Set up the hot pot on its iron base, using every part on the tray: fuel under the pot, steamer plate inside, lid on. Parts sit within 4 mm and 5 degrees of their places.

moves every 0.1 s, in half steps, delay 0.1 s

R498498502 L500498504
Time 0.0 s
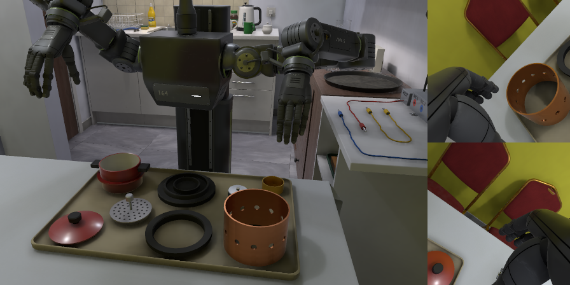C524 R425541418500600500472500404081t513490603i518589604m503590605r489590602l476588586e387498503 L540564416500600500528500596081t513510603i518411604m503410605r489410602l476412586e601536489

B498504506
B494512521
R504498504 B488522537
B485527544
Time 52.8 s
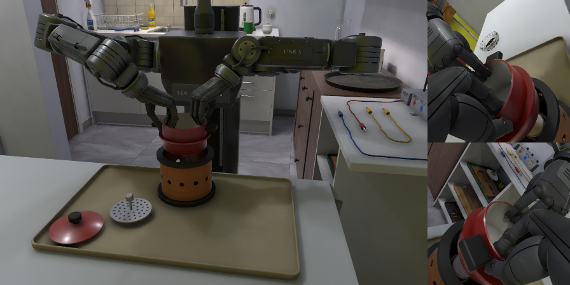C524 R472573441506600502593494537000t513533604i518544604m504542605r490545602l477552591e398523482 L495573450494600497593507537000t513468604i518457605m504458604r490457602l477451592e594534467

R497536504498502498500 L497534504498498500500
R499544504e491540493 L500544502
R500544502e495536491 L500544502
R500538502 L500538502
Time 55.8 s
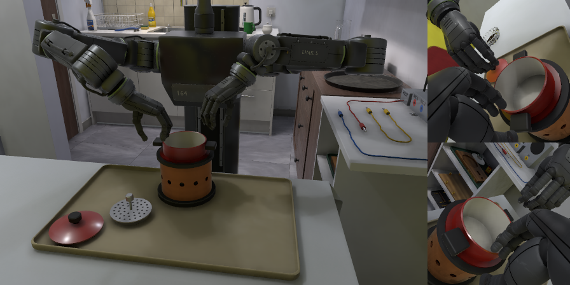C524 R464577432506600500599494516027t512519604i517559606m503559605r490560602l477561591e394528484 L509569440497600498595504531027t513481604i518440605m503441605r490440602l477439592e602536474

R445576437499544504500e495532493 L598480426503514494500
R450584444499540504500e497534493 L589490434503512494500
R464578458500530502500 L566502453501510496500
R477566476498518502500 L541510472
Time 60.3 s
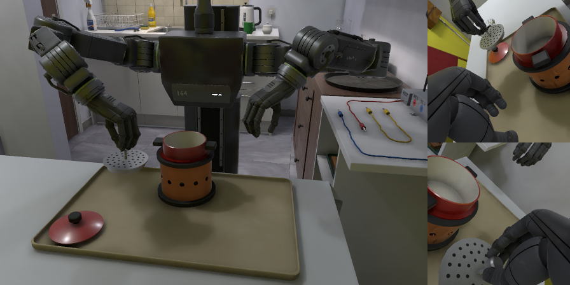C524 R454570419504600499599496485010t512526604i518548605m504549606r490542602l477544592e394524485 L529567424500600500598500522027t513481604i518440605m503441605r490440602l477439592e605539477

R577434566
R591470578e511464510
R595500581e513468506
R590524578e516476500
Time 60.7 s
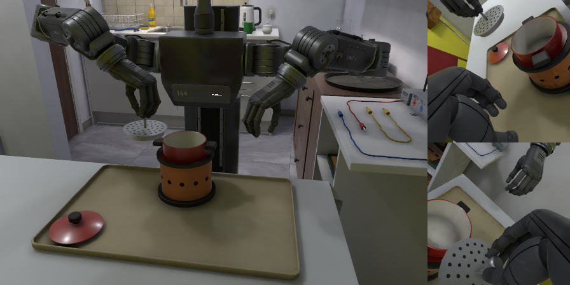C524 R468557431503600499599496484010t512526604i518548605m504549606r490542602l477544592e395516488 L529567424500600500598500522027t513481604i518440605m503441605r490440602l477439592e605539477

R580536571e519484495
R564536556t503516495i499489496m500492497e517490492
R546530541e515492492
R526518526
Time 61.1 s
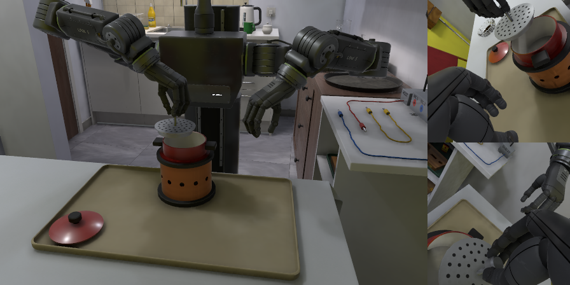C524 R482563442503600499599497484010t513526604i518548605m504549606r490542602l477544592e398513488 L529567424500600500598500522027t513481604i518440605m503441605r490440602l477439592e605539477

hold
hold
R500500502
hold
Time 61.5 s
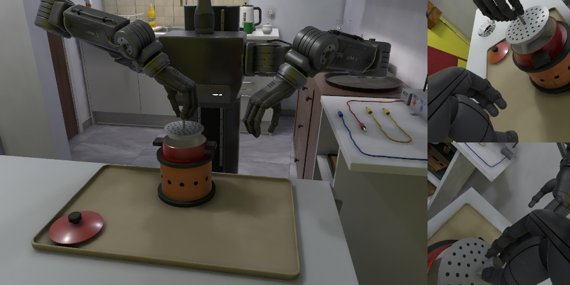C524 R484565444504600499599496485010t513526604i519548605m503549606r490542602l477544592e399513488 L529567424500600500598500522027t513481604i518440605m503441605r490440602l477439592e605539477

R500500502
R499508504498500498500
R499522504499500496500
R497540504499500496500
R498556502
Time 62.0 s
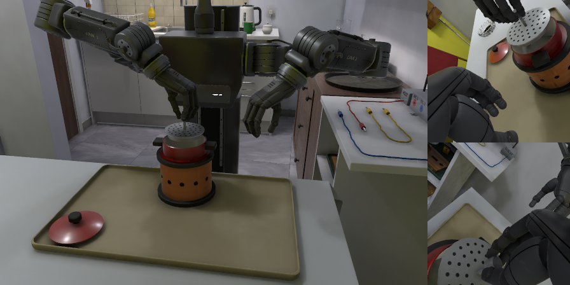C524 R485567444505600499599495485010t513526604i519548605m503549606r490542602l477544592e398515487 L529567424500600500598500522027t513481604i518440605m503441605r490440602l477439592e605539477

R498562502e500524486
R500562502e502522486
R499554504e504518486
R499548504e504518488
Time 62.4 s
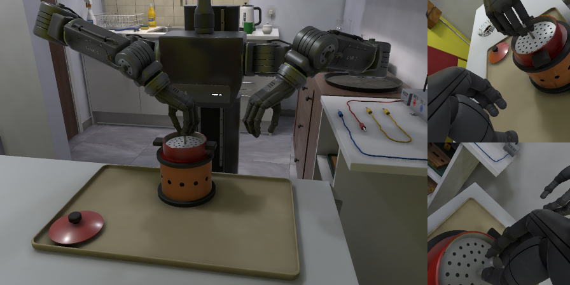C524 R485578444506600499599494485010t513526604i519548605m503549606r490542602l477544592e398519485 L529567424500600500598500522027t513481604i518440605m503441605r490440602l477439592e605539477

R498536502e503514490
R498526502
R500514502
hold
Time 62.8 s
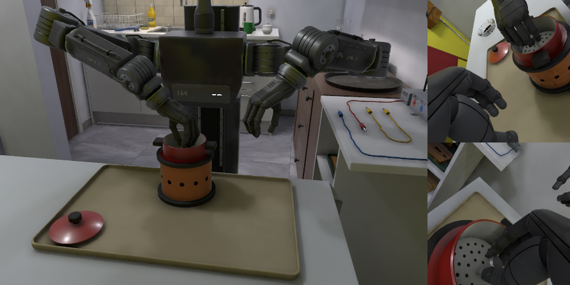C524 R484584444506600499599494485010t513526604i519548605m503548606r490542602l477544592e398520484 L529567424500600500598500522027t513481604i518440605m503441605r490440602l477439592e605539477

hold
Rt501517494i498488495
hold
Rt500513496i499491496m500494497
Rt500505499i500496499m500498499
R498500502t501500500i501500500m500501500
Rt501499500i500501500r500502500l500502500
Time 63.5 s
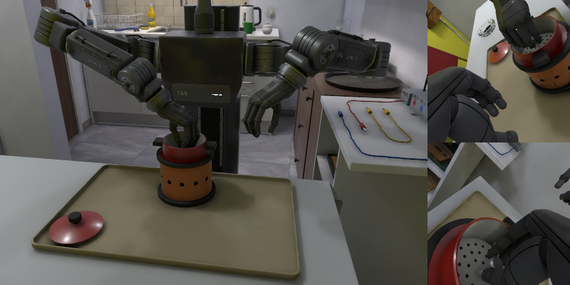C524 R485585444506600499599494485012t513524605i518548606m503549606r490542602l477544592e399520483 L529567424500600500598500522027t513481604i518440605m503441605r490440602l477439592e605539477

Rt500498500i500502500m500502500r500503500l500503500
Rt500498500i500502500m500502500r500504500l500504500
Rt500495500i500506500m500506500r500506500l500506500
Rt500493500i500511500m500510500r500515500l499513500
